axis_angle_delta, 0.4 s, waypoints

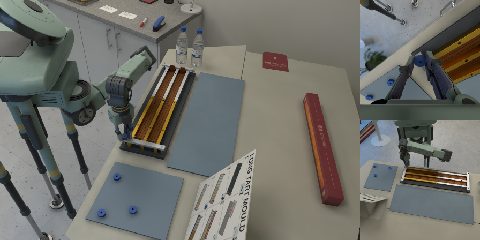R 429 -118 73, 0 0 -100, 77 64 0, 26. Base. Camera 598 -910 933, 5 72 -69, 100 -1 5

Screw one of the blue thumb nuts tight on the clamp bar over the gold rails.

position: 0.1 0.0 0.1; rotation: 0.00 0.00 -1.00 20.3; gripper: 4.1
base: 0.0 0.0 0.0
